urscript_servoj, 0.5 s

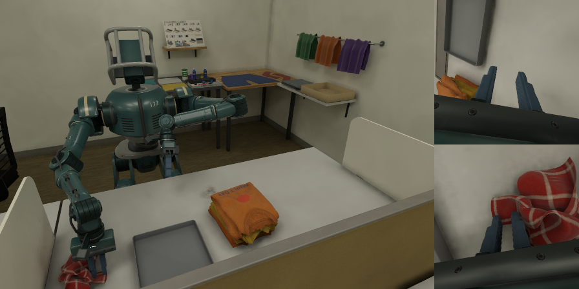R joints 75 15 -63 39 58 -86 16, 665 -214 15, 15 -4 -99, 6 -100 5, 16. L joints 104 33 -101 137 -123 80 17, 394 54 129, 60 -17 -79, -80 -2 -60, 32. Torso joints 259. Base. Camera 1276 -63 706, -83 31 -46, 35 94 0
servoj([1.3116, 0.2578, -1.0933, 0.6753, 1.0081, -1.4931, 0.2853]) # right
rq_move(218) # right
servoj([1.8099, 0.5789, -1.7568, 2.3913, -2.1512, 1.3877, 0.3039]) # left
rq_move(182) # left
set_torso([0.259])
set_base([0.000, 0.000, 0.0000])

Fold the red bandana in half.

servoj([1.3087, 0.2629, -1.0906, 0.6629, 1.0089, -1.4853, 0.2686]) # right
rq_move(242) # right
servoj([1.8101, 0.5786, -1.7566, 2.3894, -2.1499, 1.3869, 0.3024]) # left
set_base([0.000, 0.000, -0.0001])
